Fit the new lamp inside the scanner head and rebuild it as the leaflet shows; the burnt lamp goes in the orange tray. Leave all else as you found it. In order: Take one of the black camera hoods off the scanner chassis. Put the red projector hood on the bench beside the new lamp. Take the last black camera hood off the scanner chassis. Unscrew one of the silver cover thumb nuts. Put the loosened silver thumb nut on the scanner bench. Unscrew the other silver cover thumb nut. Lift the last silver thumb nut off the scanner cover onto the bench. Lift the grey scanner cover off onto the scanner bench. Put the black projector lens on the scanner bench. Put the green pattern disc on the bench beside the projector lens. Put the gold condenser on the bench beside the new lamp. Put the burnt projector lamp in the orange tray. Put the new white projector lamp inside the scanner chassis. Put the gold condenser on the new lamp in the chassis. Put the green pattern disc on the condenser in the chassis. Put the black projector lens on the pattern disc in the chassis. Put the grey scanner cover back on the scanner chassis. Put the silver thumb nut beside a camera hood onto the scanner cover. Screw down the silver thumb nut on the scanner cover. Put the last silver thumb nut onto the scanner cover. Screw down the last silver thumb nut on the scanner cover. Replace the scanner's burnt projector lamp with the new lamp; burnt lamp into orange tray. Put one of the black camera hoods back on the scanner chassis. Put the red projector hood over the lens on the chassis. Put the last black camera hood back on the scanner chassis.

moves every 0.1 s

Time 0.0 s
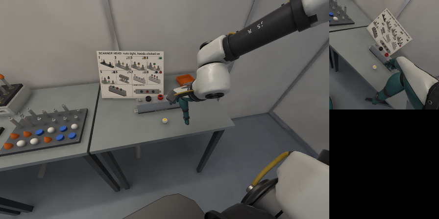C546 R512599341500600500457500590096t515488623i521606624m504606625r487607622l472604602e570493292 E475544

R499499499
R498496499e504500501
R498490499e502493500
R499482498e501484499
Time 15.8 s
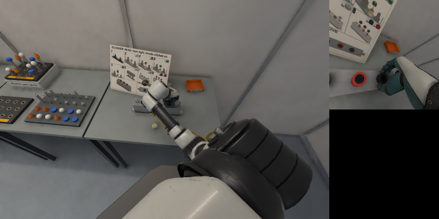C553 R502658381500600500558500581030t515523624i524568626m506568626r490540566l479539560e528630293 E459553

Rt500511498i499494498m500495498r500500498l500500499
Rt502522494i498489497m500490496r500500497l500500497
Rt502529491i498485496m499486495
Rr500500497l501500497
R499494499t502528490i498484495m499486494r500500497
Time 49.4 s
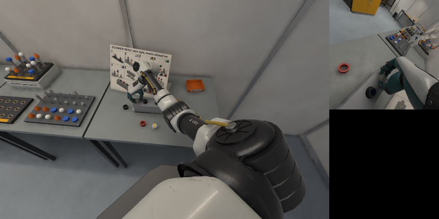C553 R454659385500600500402500480019t514529624i524563625m505563625r490542556l478542551e509610320 E459553

R501498498500542500500t500496500i500505500m500504500
R500498498501552500500
R499498498501555500500
R498498498501555500500m500501500r500500501l500499501
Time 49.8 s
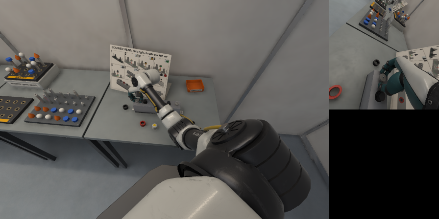C553 R454659385500600499412500547027t514525624i524568625m505567625r490542556l478542551e514622307 E459553

R498499499501556500500t501500500r500500503l501498503
R498499500501556500500r500500503
R499499499501555499500r500499503l500499502
R499498499501556499500i499500500m501501500r500497504l501498503
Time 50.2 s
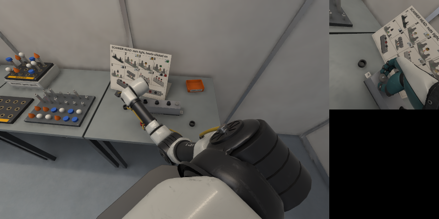C553 R454659385499600499472500596027t514525624i524568625m506567625r490542559l478540554e503625295 E459553

R499498499500556499500r500498504l501498503
R499497499500555499500r500498503l501498503
R499497499500555499500r500500502l500500502
R499498499501552498500r500500502
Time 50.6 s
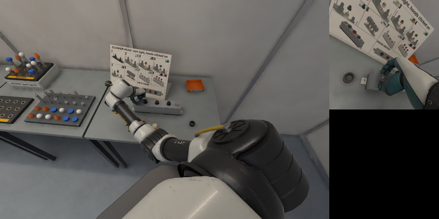C553 R454659385498600499550501587028t514525624i523568625m506568625r491539563l479538557e488618298 E459553

R499498499500547498500l500501501
R500497498500537499500r500500502l500500501
R500496498500521500500r500501501l500500501
R501497498l500500501
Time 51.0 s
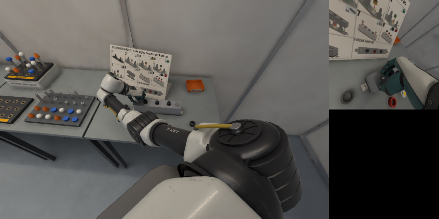C553 R454659385500600500587500550028t514525624i523568625m506568625r491540566l479538559e479605306 E459553

hold
hold
Rt501505500i500497500m500495500
hold
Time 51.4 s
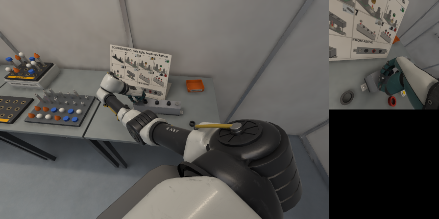C553 R454659385500600500587500549026t515526624i523567625m506567625r491540566l479539559e479604307 E459553

Ri500496500m500495500
Rt500499500i500496500m500495500
Rm500495500
Rt501503499i500501500m500499499
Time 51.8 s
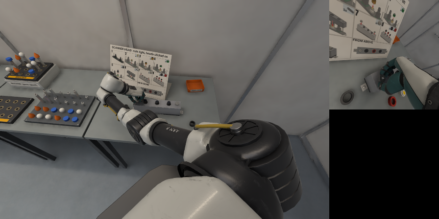C553 R454659385500600500587500549021t514527625i524563625m507562626r491540566l479539559e479604307 E459553

Rt501512497i500499499m500498498r499500499l500501499
Rt502518495i499495498m499495497r500500497l501500497
R500498499500493500500t502518495i499493498m499493497r500500497l501501497
R500498499500477500500r500500497
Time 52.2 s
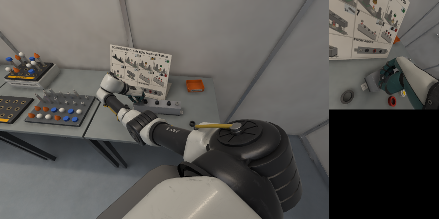C553 R454659385500600500585500553018t514530624i524563625m506562625r490540563l479539557e480606306 E459553

R500498499500463500500r500500497l500500498
R501498499500454500500r500500497l500500498
R500498499500448500500i499493498r500500497l500500498
R500498499501446500500t500513496i499494498m500494498r500501497l500501498
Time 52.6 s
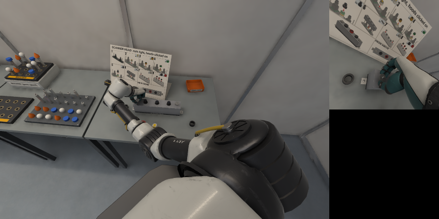C553 R454659385500600499537501593017t516531624i524563625m506562625r490540560l479540554e490619296 E459553

R500499499501446500500t500515496i499493498l500501498
R500499499500445500500r500501498l500501498
R500499499500444500500t499515495
R500499499500443500500m500493497r499501499l500501499
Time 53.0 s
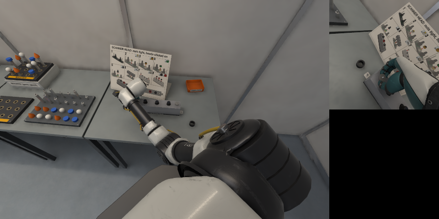C553 R454659385501600500460500592017t516531624i524563625m506562625r491541557l478541552e504625296 E459553

R499499498499443500500
R499499498499444500500
R500499498498445501500r500501499
R500498498498447501500
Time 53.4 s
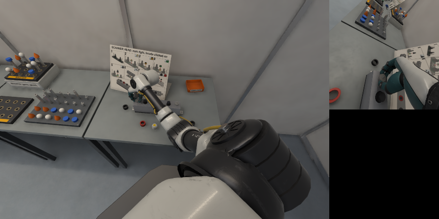C553 R454659385501600501406500534017t515531624i524563625m506562625r490542556l478542551e513620309 E459553

R500498498498448500500
R500498497499456500500
R500498497499474501500
hold
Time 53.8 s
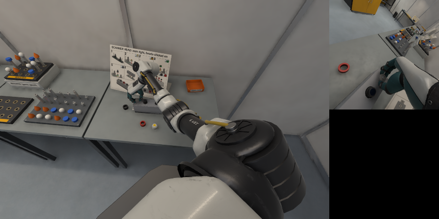C553 R454659385500600500403500476017t515530624i524563625m506561625r490543556l478542551e508609321 E459553

hold
R501498497500503500500t500514496i499494498m500494498
R501498498500509500500t500506498i500497499m500497499
R500498498500526499500t501499500i500501500m500500499
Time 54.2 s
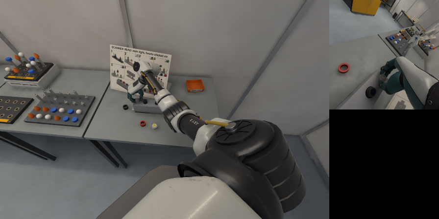C553 R454659385499600500402499480017t514530624i524563625m506562625r490543556l478542551e509610320 E459553

R500499498500543499500t501497500i500503500m500502500
R500499498500552500500t501497500i500504500m500503500
R500498498501555500500
R499498499501556500500i500501500
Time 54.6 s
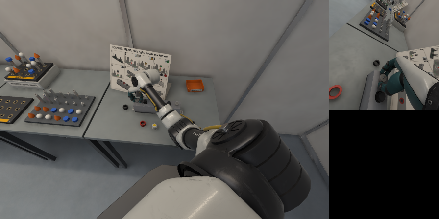C553 R454659385500600499411501546025t515527624i524567625m506566625r490543556l478542551e513622307 E459553

R499498499501556500500i500499500
R499498499501556499500
R500498499501556499500i500500501m500501500r500500503l501498502
R499498500501557499500i500501500m500502500l501498503
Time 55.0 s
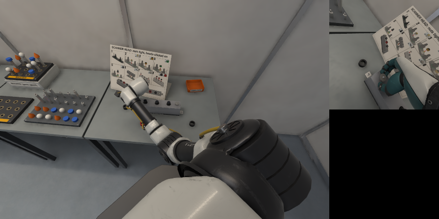C553 R454659385500600499472501596025t515527624i524566625m506566625r490542557l478541552e502625295 E459553

R500498499501557499500t500499500r500499503l501498503
R499497499502556499500i500501500r500500503l500499502
R499497499501555499500r500501503l500499503
R499497499501552499500m501500500r500501503l500500502
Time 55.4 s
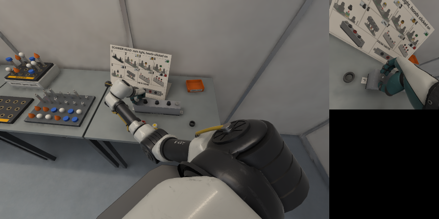C553 R454659385499600499550501587027t515526624i524568625m506568625r490542561l479539555e488617298 E459553

R500496500501547499500t500500501r500500502l500500502
R500496499501538499500r500500502l500500502
R501496499500521499500r500499501
Rr500499501l501500502
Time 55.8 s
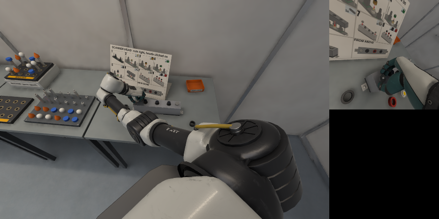C553 R454659385500600500587500550027t514526625i524568625m507568625r490542564l478539558e479605306 E459553

Rr500499501
Rr500499501
Rt501506500i500495500m500495500r500499502
hold
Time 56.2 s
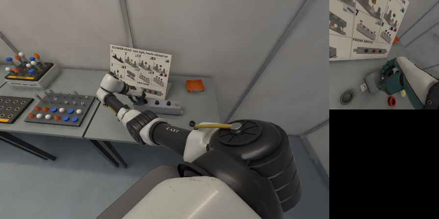C553 R454659385500600500587500550025t515527625i524567625m507567625r490541565l479539559e479604307 E459553

Rt500501500i500495500m500495500
Ri500495500m500495500
Ri499500500m500495500
Rt501509498i499498499m500499499
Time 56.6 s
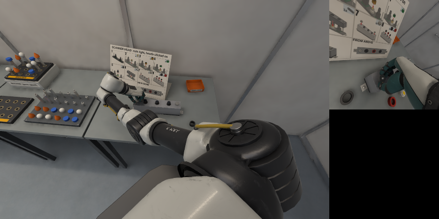C553 R454659385500600500587500550020t514526625i524562626m507561626r490540566l479539559e479604307 E459553

Rt502517496i499496498m499497498r500500497l500500498
Rt502518495i499494498
R500498499500494500500t502514496m500496498r500500497l501500497
R500498499500478500500m500495498r500500497
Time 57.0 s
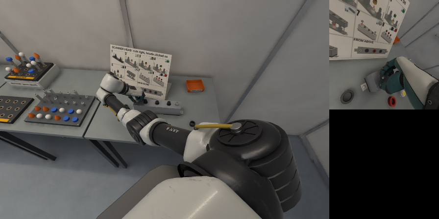C553 R454659385500600500585500552018t514530624i524563625m506562625r490540563l479539557e480605306 E459553

R500498499500463500500i499493498r500500497l501501497
R501498499500453500500t502516496i499492498m500494498r500500497
R500499499500448500500t501516495m500493497r500500497l500500498
R500499499501444500500t501517495i499491497l500500498
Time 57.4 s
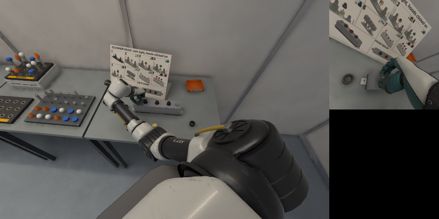C553 R454659385500600499538501593017t516530624i524563625m506562625r490540560l479540554e490619296 E459553

R500499498500444501500r500501497l500500498
R500499498500443500500l500501498
R499499498500443500500t500517494
R499499498500443500500r499501499l500501499
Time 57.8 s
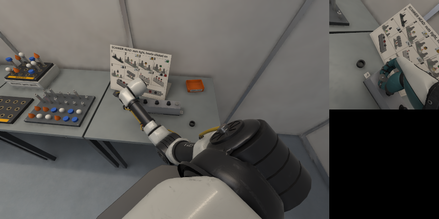C553 R454659385501600500458500591017t516531624i524563625m506562625r491541557l479540552e505626296 E459553

R500499498499443501500
R500499498499443501500
R500499498499445500500t500516495r500501499l500501500
R500498498498447500500
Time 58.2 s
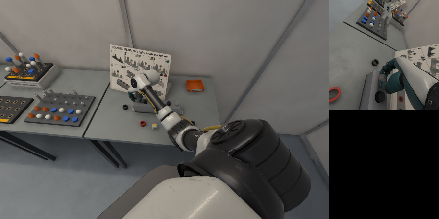C553 R454659385501600501405500532017t515531624i524563625m506562625r490542556l478541551e514620309 E459553

R500498497498449500500
R500498497499458501500
R500498497499476501500
hold
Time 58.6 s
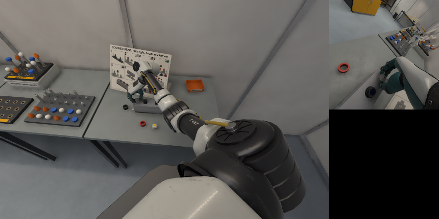C553 R454659385499600500403500475017t514530624i524562625m506562625r490543556l478542551e508609321 E459553

hold
R501498497500503500500t501514496i498493498m500494497
R500498498500509499500t501506499i499497499m500497499
R500498498500526499500t501499500i500501500m500501500
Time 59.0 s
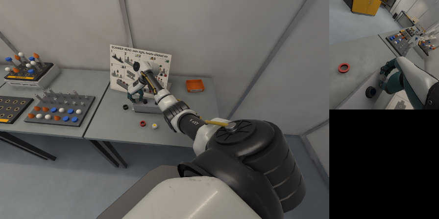C553 R454659385500600500402500479018t513530624i524562625m506563625r490543556l478542551e509610320 E459553

R500498498500543499500t501497500i501503500m500502500
R501499498501552500500t501496500i500504500m500504500
R500499498501555500500
R499498499501556500500
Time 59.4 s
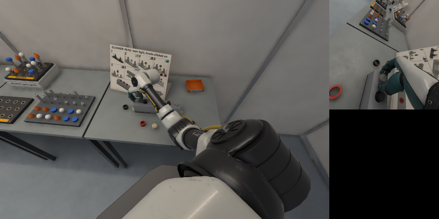C553 R454659385500600499411501546026t514526624i524566625m506567625r490543556l478542551e513622307 E459553

R499498500501556500500
R499498499501556500500
R499498499501557499500i500501500m500501500r500498503l500500502
R499497499501557499500r500498506l500499503
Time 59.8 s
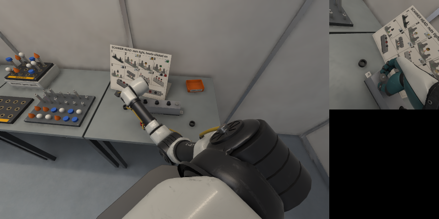C553 R454659385500600499472501596027t514525624i524567625m506567625r490542557l478542552e502625295 E459553

R499497499501556499500t501500500r500500505
R499498499502556499500r500500503l501498505
R499497500502556499500r500500502l500499503
R500497500501551499500r500500502l500500503
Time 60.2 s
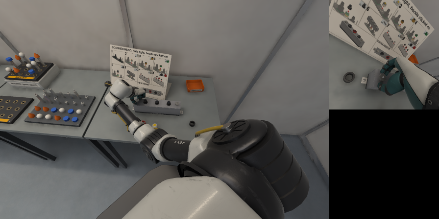C553 R454659385499600499550501586028t515525624i524568625m506568625r490541562l478540557e488617298 E459553

R501496500501545499500r500500502l500500502
R500496499500537499500r500500502
R500496498500521499500r500500502
Rl501500501
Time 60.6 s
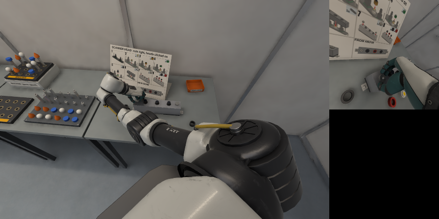C553 R454658385500600500586500550028t515525624i524568625m506568625r490541565l478540559e479605306 E459553

R501499498500501500500r500499501
Rr500499501
hold
Rt500505500i500496500m500495500l500499500
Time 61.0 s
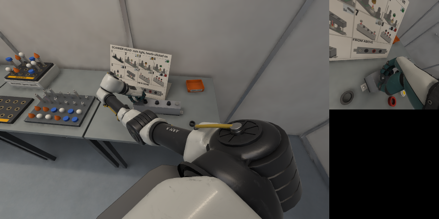C553 R454659385500600500587500550027t515525624i524568625m506568625r490540566l479540559e479604307 E459553

hold
Rt500505500i500496500m500495500
Rt500500499i500496500m500495500
Ri500496500m500498500
Rt500504499i499500500
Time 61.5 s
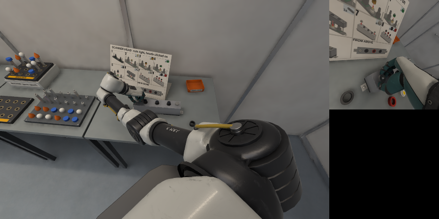C553 R454659385500600500587500550021t515527624i524562625m506562626r490540566l479539559e479604307 E459553

R499498498t501512498i499498499m500497498r500500498l500501499
Rt502519495i499495498m500494497r500500497l501500497
R500498498500495500500t502519495i499493498m499493497r500500497l501500497
R500498499500479500500i499492498m499492497r500500497l501500497
